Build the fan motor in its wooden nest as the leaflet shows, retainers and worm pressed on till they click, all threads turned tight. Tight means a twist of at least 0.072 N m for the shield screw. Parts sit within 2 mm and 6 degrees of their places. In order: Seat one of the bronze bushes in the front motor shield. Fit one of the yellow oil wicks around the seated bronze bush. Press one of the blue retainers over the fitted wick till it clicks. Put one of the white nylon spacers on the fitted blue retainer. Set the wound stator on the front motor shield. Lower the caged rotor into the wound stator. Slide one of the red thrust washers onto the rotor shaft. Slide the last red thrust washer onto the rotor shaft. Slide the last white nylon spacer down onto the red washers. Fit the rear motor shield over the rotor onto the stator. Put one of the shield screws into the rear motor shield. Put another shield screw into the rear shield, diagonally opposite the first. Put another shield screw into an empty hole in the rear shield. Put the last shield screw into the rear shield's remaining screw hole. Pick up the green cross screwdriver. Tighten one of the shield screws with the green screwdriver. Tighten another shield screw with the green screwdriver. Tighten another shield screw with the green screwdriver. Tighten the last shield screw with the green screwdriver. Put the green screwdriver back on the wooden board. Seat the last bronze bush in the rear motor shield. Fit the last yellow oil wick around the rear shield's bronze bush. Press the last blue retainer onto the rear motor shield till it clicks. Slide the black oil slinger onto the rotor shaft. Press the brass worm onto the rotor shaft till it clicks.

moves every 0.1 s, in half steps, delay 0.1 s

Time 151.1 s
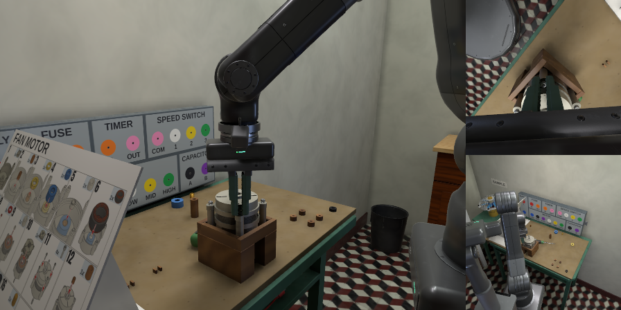C514 R501559384500600500400500493008e559430368

hold
hold
hold
hold
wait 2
R502480500
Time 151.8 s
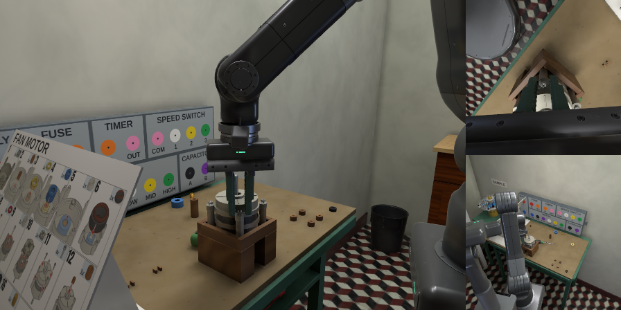C514 R501559384500600500400500493018e559430368

R500458500
R499434504
R496422512498502500534
R489434521496508499500
R480458532492514501500
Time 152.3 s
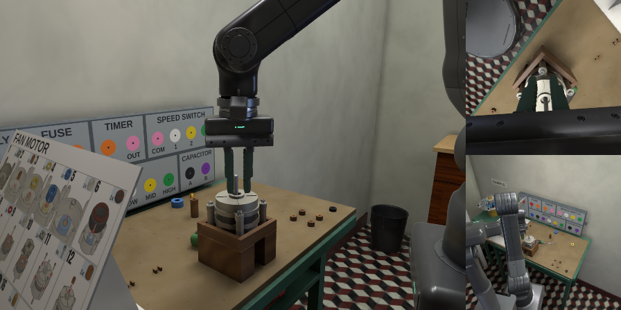C514 R501547385500600500400500493018e568427369

R468482546488518500500
R458494557486522500500
R455500563486524500500
R457502563486522502500
R465506550490518503500
